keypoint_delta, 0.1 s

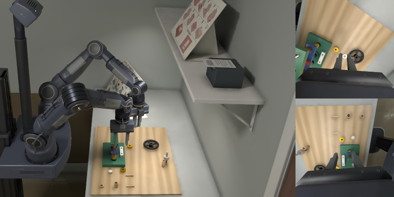R -53 1021 1458, 0 100 0, -99 0 -16, 44. L 21 1052 1682, 1 100 0, 88 -1 47, 15. Base. Camera 1190, 4 47 88, 100 -8 0

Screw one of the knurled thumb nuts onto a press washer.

R510527486499499510504500490 L457476477496499499505499501 B500500500
